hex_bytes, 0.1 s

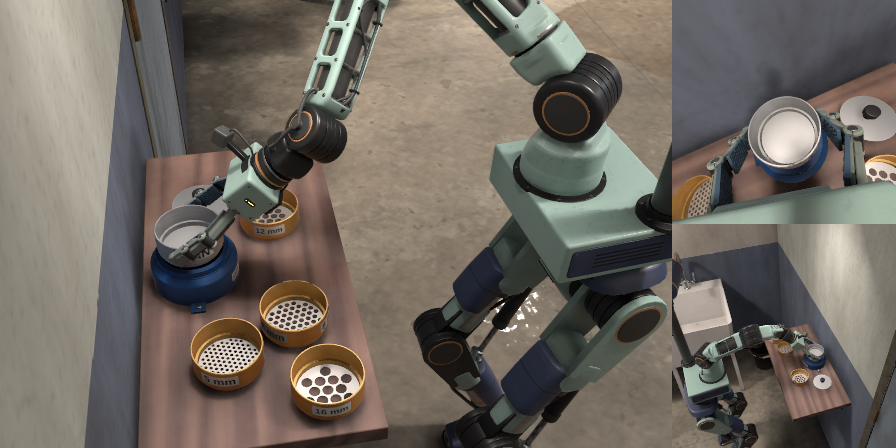R -237 802 882, -74 67 2, 3 0 100, 102. Camera 1748, 0 67 75, 100 0 0

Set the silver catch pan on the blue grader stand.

7DF7FC81A800800800530
